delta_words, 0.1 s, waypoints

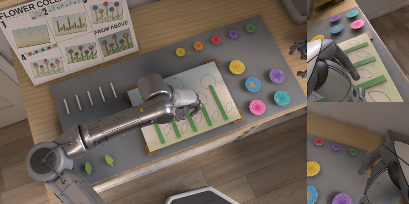R 469 929 445, -28 96 -5, -16 0 99, 40, tips 13 12 129, 16 89 130, 7 47 80, -11 44 72. L 116 1025 286, 7 96 -28, -91 -5 -42, 6, tips 17 -35 122, 18 -67 124, 7 -47 80, -11 -43 71. Base. Camera 1089, 0 95 31, 100 0 0

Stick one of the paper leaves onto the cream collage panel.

R left 1 tipright 1 open 1t500499500i499500500m500500500r500500500 L left 79 up 5 near 10 tipnear 1 cw 1 tipleft 1 close 1t500500500i500500500m500501499r500500499 B500500500
